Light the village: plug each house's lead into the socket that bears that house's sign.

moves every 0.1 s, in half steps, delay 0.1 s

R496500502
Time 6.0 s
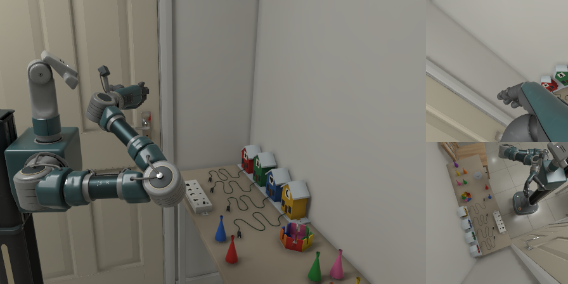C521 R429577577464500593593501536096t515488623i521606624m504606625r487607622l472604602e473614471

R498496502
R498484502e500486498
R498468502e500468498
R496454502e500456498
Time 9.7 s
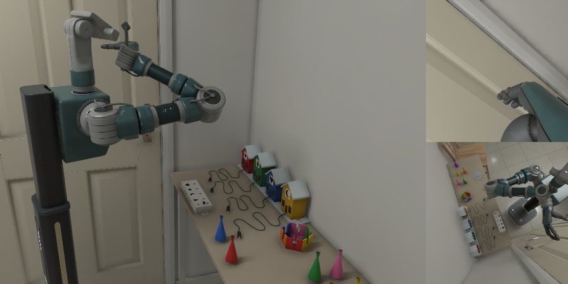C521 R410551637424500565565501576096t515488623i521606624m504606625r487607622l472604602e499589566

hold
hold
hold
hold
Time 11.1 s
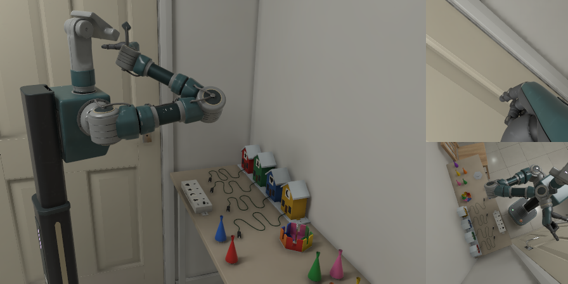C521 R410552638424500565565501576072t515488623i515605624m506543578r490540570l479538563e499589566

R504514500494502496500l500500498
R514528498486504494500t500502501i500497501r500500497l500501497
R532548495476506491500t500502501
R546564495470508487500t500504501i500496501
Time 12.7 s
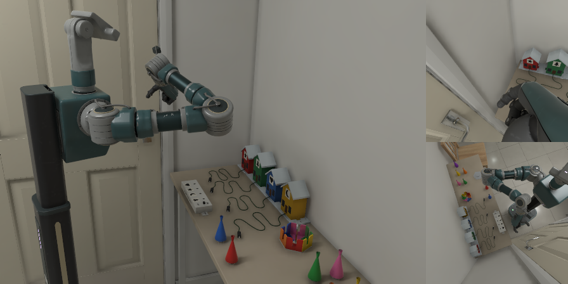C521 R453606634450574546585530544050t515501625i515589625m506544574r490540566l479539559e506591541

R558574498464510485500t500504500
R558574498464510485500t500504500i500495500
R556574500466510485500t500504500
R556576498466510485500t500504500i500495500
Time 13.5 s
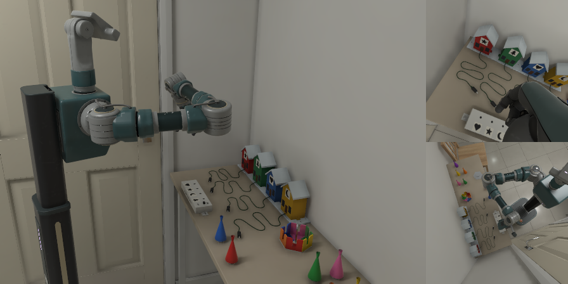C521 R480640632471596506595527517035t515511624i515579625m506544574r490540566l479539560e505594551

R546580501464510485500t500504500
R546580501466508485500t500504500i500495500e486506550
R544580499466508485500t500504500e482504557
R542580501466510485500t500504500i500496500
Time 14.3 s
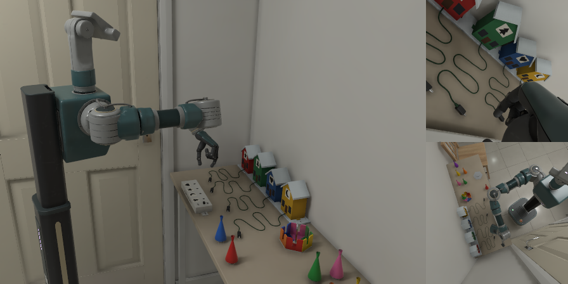C521 R500675630489590458599509493020t515522625i516569626m506543574r490540566l479539560e494602577

R522566501474506489500t499505500
R512546502482504493500t500508498i500491498r500500499l500500499e465550535
R504524500492502494500t500502500i500499500r499500500e481534517
Ri499502500
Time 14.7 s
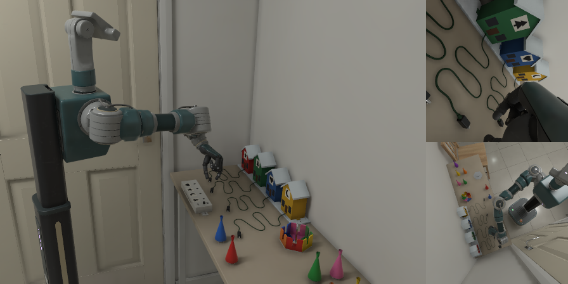C521 R505688630492582443599501487009t515529624i516562625m506543574r490540566l478539559e487612585

hold
Rl501500500
Rr501500500
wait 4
R496508504
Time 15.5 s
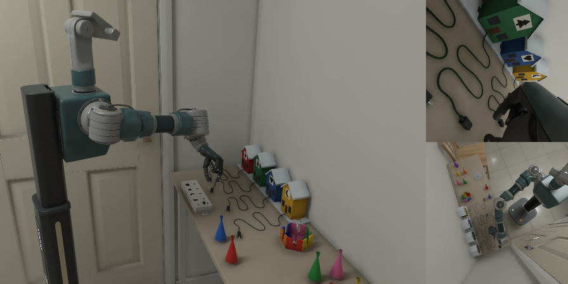C521 R505688630493582443599500487013t515527625i515566625m506544574r490540566l479539559e487612585

R496520508e488526506
R496536510e482544507
R498544510502502500500e478552507
R498546506e478548503
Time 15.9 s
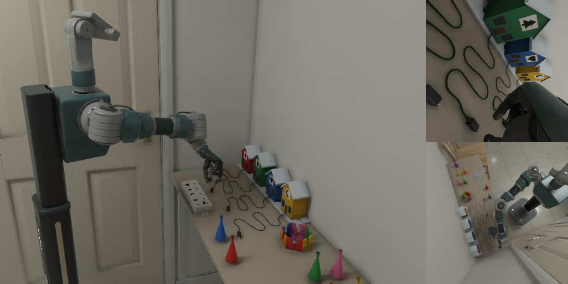C521 R505694632493582443599500487013t515527625i515566625m506544574r490540566l479539559e484620586

R498540502e480544501
R498528500500498500500e486534498
R498516498e492520496
Re496510498
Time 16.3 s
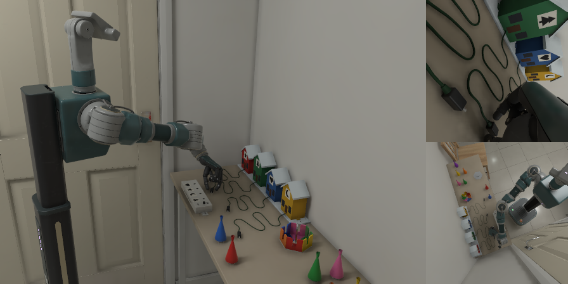C521 R505701632492582444599500487013t514527624i515566625m506544574r490540566l479539559e481626586

hold
hold
R498504496t502500500
R498500496500502500500t501504500i500498501
Rt501506500i500496500e498508496
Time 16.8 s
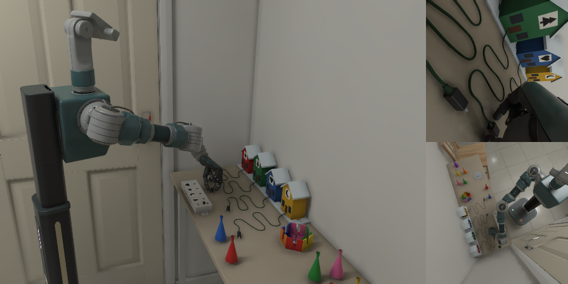C521 R505701632492582444599500487012t514528624i515566625m506544574r490540566l479539559e481627586

Ri501495500
Rt501505500i501494500
Rt501505500i501494500
Rt501505500i501493500
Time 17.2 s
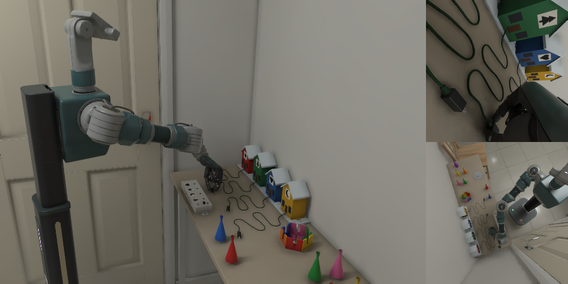C521 R506701632492582444599500486003t515535625i515562626m506543574r490540566l479539559e481628586

Rt500505500i501492499
Rt500504499i501493498
Rt501511496i502486495m500500498r500500498l500500499
Rt502518493i504480492m500500497r500500497l500500497
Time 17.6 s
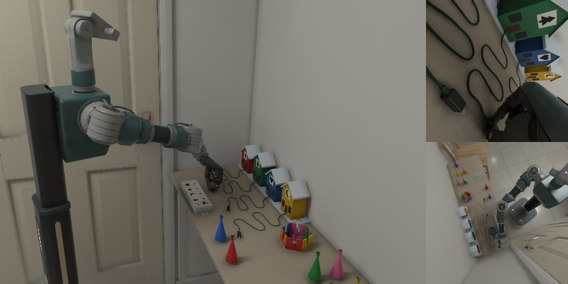C521 R506701632492582444599500486000t515536625i516559626m506544573r490540566l479539559e481628586

Rt502520492i504479491m500500497
R494494496t502520492i504478491m500500497r500500497l501500497
R492488494504502500500m500500497r500500497e513500484
R492480488514508492500m500500497l501501498e527498467
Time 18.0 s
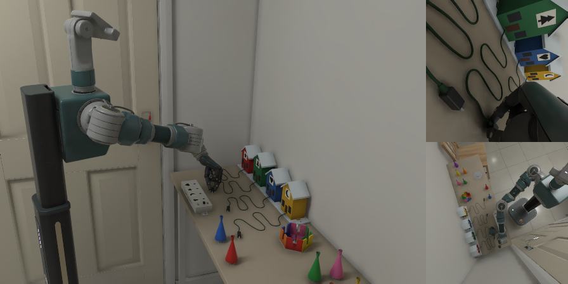C521 R505700631492583445599500486000t514538624i520559626m506544569r491540562l479539555e483627584

R493476480523512483500t504513496i498483494m500500497r500500497l500500498e539486457
R491474476529514481500t506508498i497488496m500500497l500500498e543470457
R489476474529516481500m500500497r499500497l500500498e537472459
R489478474527516481500t505512496m500500497r499501498l500501498e531478461
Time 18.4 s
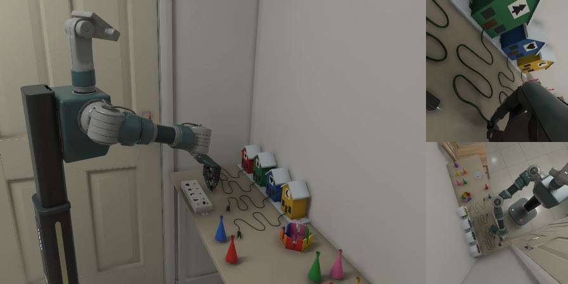C521 R504695628499593463596491475000t516536625i516559626m506544565r491540559l479540553e491623575

R489482474527516481500t502511496i501489496e527474465
R489484472527516481500m500501498r500501499l500501499e525478463
R489482474529516481500r500501499e521480467
R487484474529516481500l500501499e519472473
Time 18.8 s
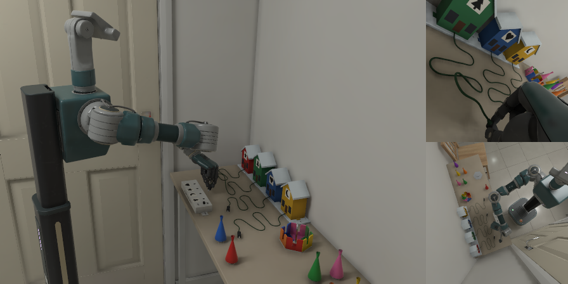C521 R502692623510598483591484461001t517536624i516559626m506545563r490541557l478541551e497618567

R487484474527516481500e516462485
R487486472527516481500t500510497r500502499e514462488
R489486472527516481500e510456496
R489486472527516481500e508466494
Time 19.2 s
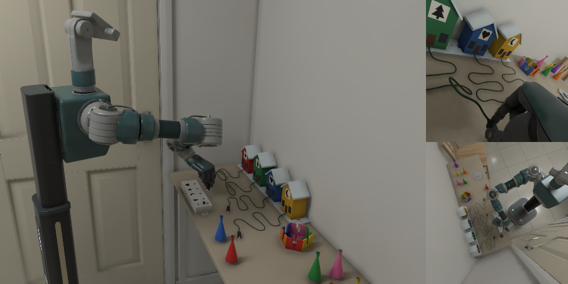C521 R501689617523597502583481448001t516536624i516558626m506545563r490543556l478542551e500610564

R487486474527514481500e508486486
R487488472527514481500e507498482
R487490472529516481500e504494492
R487490474529516481500e500494500
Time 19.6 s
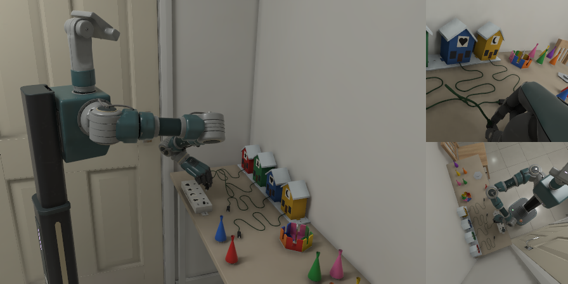C521 R499686612537591519574483435001t516536624i516558626m506545563r490543556l478542551e501607562

R485490474527516481500e500494502
R487490474527516481500e498494506
R487492474527516479500e496490514
R487492474529516479500e495494516
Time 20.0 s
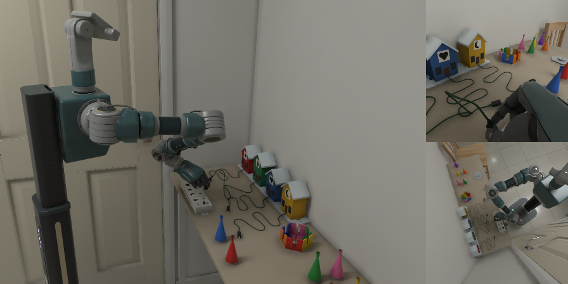C521 R498684607553579532564488424001t516536624i516558626m506545563r490543556l478542551e501606563

R487492474529516481500e494502512
R487494472527516481500e494502514
R487498472527514481500e494514510
R487500476520512485500e498514504
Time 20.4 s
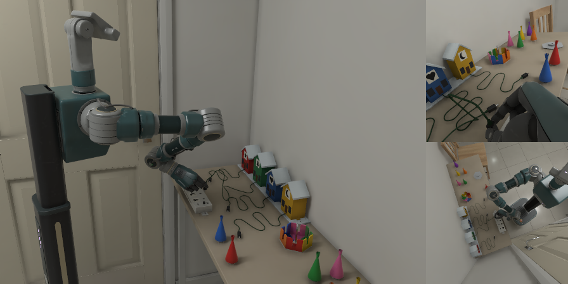C521 R496682602567562541554497416001t516536624i516558626m506545563r490543556l478542551e499607566

R489502478512508492500e498514500
R494500488506504496500e500506498
hold
hold
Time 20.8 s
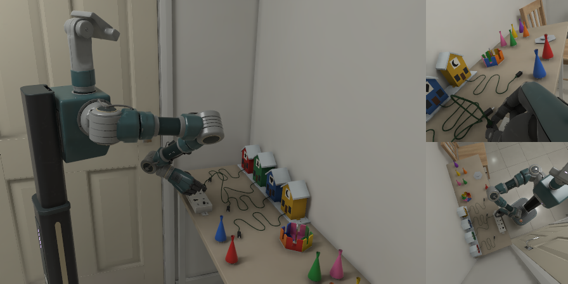C521 R495682599571557542551500414001t516536624i516558626m506545563r490543556l478542551e499609566

R498500500
hold
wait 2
R496506502498500498500
R496516504496500498500
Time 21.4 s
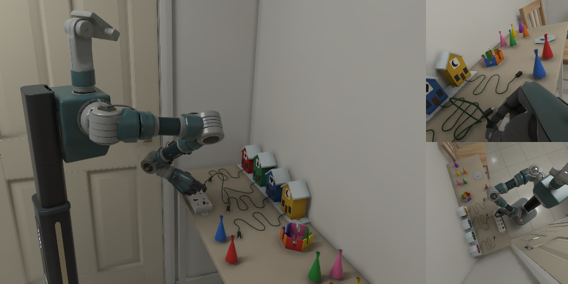C521 R495682599571557541551500414001t516536624i516558626m506545563r490543556l478542551e499609566

R496524506494500498500t500511497
R496526506494500496500
R496524502
R496518500
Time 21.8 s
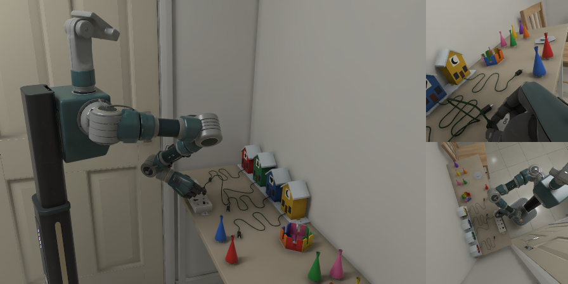C521 R495687599572558539551495414001t515536625i516558626m506545563r490543556l478542551e497614569

R498510500
R498506500
R498504500t500512496i502488496
Rt500514495i502486495
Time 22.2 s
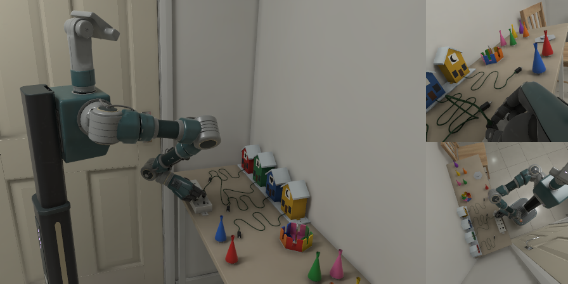C521 R495689599572557539551495414001t516536625i516558626m506545563r490543556l478542551e497615569

Rt500516494i503484494
Rt500518494i503482494
R498504502498498500500t501523491i504477491l500500501
R496508504492498496500t503533483i507467482m500500501r500500501e491502518
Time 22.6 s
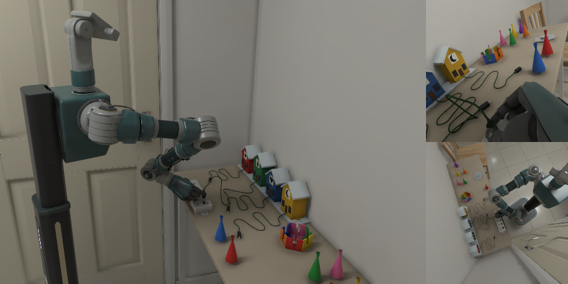C521 R495690599572557539551495414000t516537624i516558626m506545563r490543556l478542551e496615569

R496516506486500492500t503536481i507463479e481506535
R496522504i507463478e481512529
R494526502m500500499r499500499
R496520500l500500499
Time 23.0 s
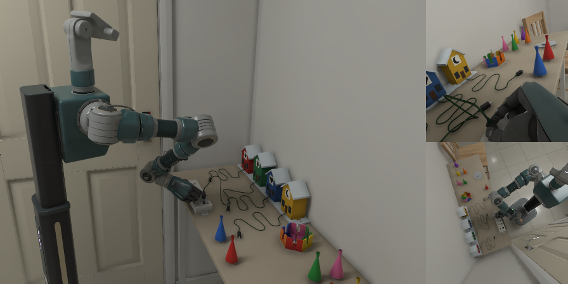C521 R494692600574557536551488415000t517538624i516559626m506545563r490543557l478542551e493616574

R496516502
hold
hold
R498506500t501526488i506469486
R498500500t500509497i502489497
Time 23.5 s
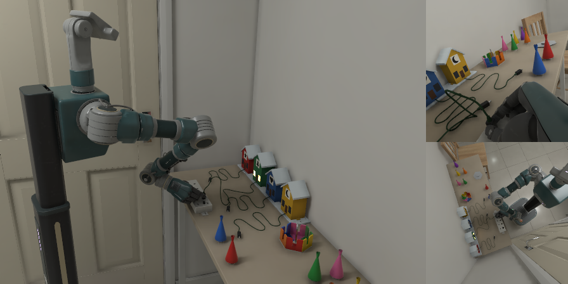C521 R494692600574556536550488415000t519540623i516560626m506545562r489543556l478542551e493616574

Rt500499500i500501500
Rt500499500i500501500
Rt500498500i500501500
R498498500t500498500i500501500
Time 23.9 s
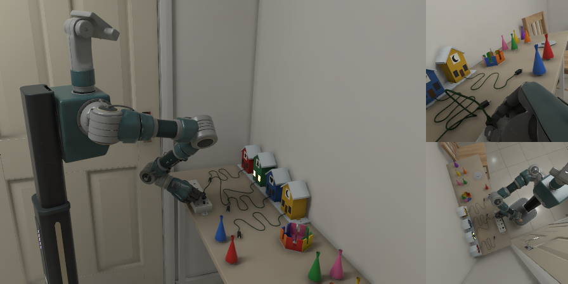C521 R494692600573558536551488415002t519537624i516562627m506545562r489543556l478542551e494616574

Rt499495500i499504499m500500502r500499502l500499501
Rt498495500i499502498r501497503
Rt497496500i499501499m500499507r500498506l501498505
Rt498496501m500499504r500499504l501499504
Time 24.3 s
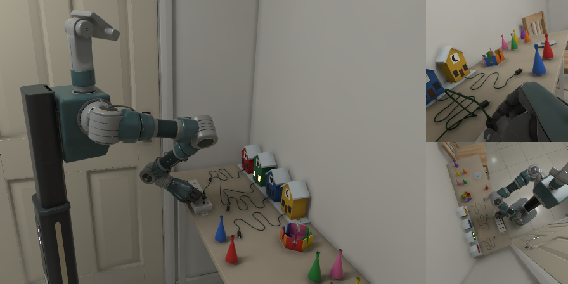C521 R494692600573558536551488415008t518532624i515565625m506545564r490540558l477541552e494616574

R494484498498500500500t498496500i500502500m500499507r500500503l501499506
R492468496494498502500m500500505r500500502e504468506
R494458496486494510500t499498500i500501500m500500505r500500502l501499503e508446504
R496454494479490517500r500500502
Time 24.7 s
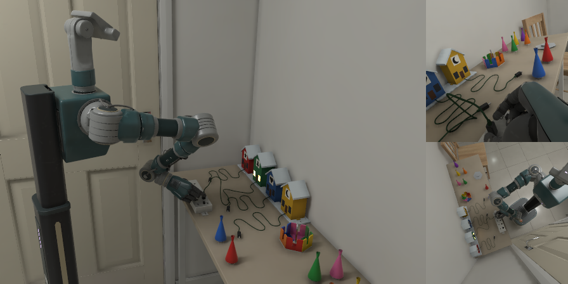C521 R493688599572560535552486416012t515528624i515567625m506543572r490540563l478539558e495609575

R502452494473488519500r500500502
R506454494473488521500r500500502l500500501
R510454496473488521500
R516456495473486521500
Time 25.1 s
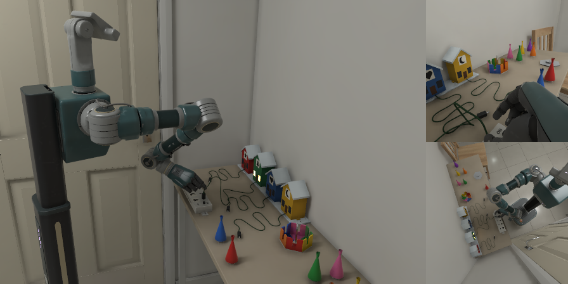C521 R494679598559576528562480424013t515527624i515567626m507543574r490540565l479539560e498594570

R522460495473486519500
R524462497473488519500
R528466497473488521500
R534470497473486521500
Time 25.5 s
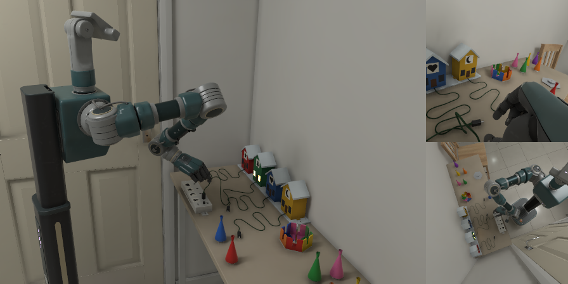C521 R498671596545588516572475436013t515527624i515567626m507543574r490540566l478539560e500580562

R538478497473486521500
R540484497473486521500
R542494499473488519500e507488466
R544502499473488519500e513510464
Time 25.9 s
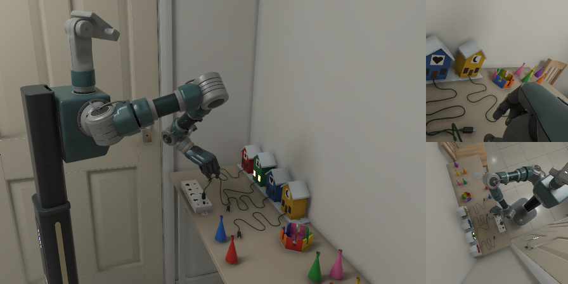C521 R507667595529596501582475449013t515527624i515567626m507543574r490540566l478539560e500573554

R540514499473486521500e515526468
R536520499473486521500e513534478
R532526501473486519500e512540490
R526532503473486519500e510542498
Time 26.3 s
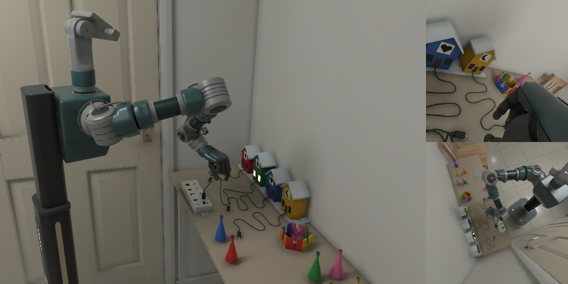C521 R515670594515597483590479462013t515527624i515567626m507543574r490540566l478539560e503580549

R522536503473486519500e506538508
R518538501473486519500
R514540504475486519500e501538520
R510542504475486521500e501548520
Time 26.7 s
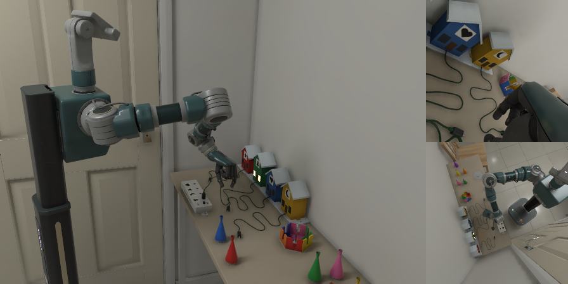C521 R520678594504593464596486475013t515527624i515567626m507543574r490540566l478539560e504587552

R506544504473486521500e499550522
R504542504475486519500e493538534
R502538504480490515500e493532530
R500528502486494508500
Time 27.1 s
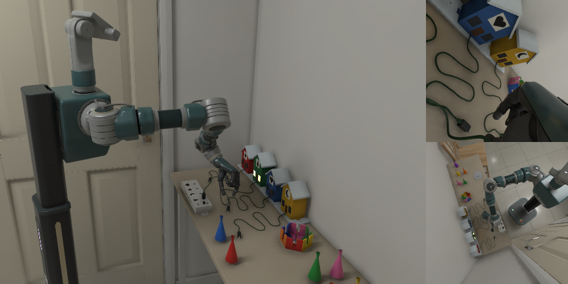C521 R521687594495585447599497486013t515527624i515567626m507543574r490540566l478539560e503596558

R498516500494496504500
hold
hold
hold
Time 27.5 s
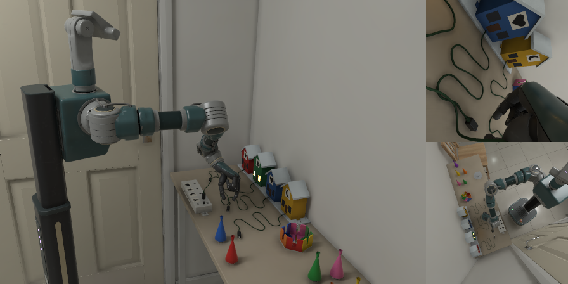C521 R522690594493582443599500488013t515527624i515567626m507543574r490540566l478539560e502598559

R498508504
R500518506e498526506
R500532508e498546502
R500540506e496548504
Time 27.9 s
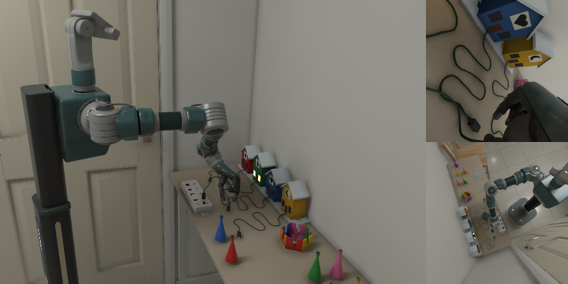C521 R522693595493582443599500488013t515527624i515567626m507543574r490540566l478539560e502602560

R498538502500502500500
R498528500
R496520498
R498512498500500498500
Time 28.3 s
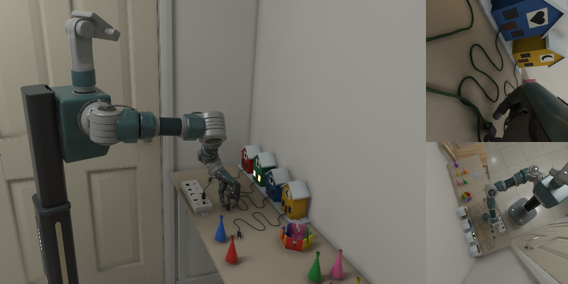C521 R522701595492582443599500487013t515527624i515567626m507543574r490540566l478539560e501608561

hold
hold
hold
R496502498
R496500500t501503500i500497500
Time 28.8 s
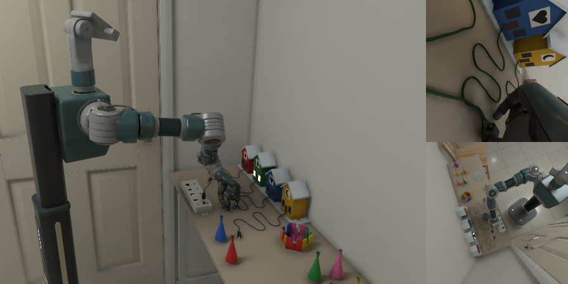C521 R522701595493582443599499487013t514527624i515566625m507543574r490540566l478539560e501608561

Rt501505500i501495500
Ri501494500
Rt501504500i501493500
Rt501504500i501493500
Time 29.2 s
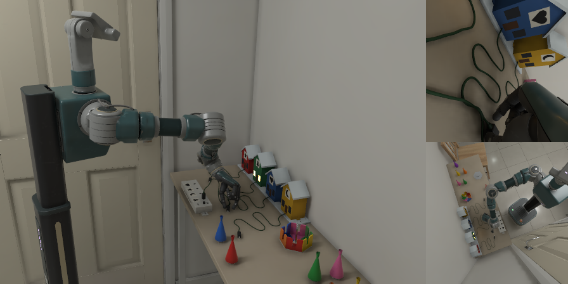C521 R522701595493582443599499487007t515532624i515563626m507543574r490540566l478539560e501608561

Rt500504500i501492499
Rt500504500i501491499
Rt500500499i501494499
Rt501509497i502488496m500500499r500500499l500500499
